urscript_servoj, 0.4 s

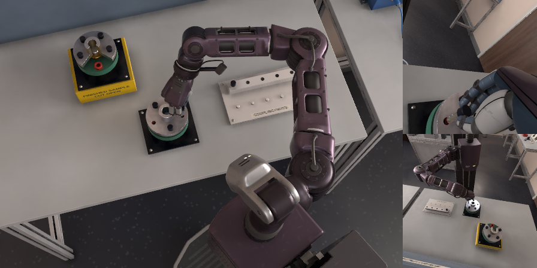R joints 88 47 -89 100 121 -71 -65, 436 -96 990, 0 0 -100, -36 93 0, 8, tips 12 28 104, 20 50 105, 5 48 105, -8 36 47, -18 35 42. Torso joints 670. Base. Camera -19 200 2195, 28 -23 -93, -62 -78 0
servoj([1.5311, 0.8269, -1.5568, 1.7428, 2.1153, -1.2442, -1.1262])
rq_move(229)
set_thumb([0.012, 0.028, 0.104])
set_index([0.020, 0.050, 0.105])
set_middle([0.005, 0.048, 0.105])
set_ring([-0.008, 0.036, 0.047])
set_little([-0.018, 0.035, 0.042])
set_torso([0.670])
set_base([0.000, 0.000, 0.0000])

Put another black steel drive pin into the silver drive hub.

servoj([1.4984, 0.8179, -1.5573, 1.7109, 2.1258, -1.2458, -1.1540])
rq_move(255)
set_thumb([0.013, 0.039, 0.100])
set_index([0.019, 0.043, 0.103])
set_middle([0.004, 0.044, 0.103])
set_ring([-0.009, 0.036, 0.046])
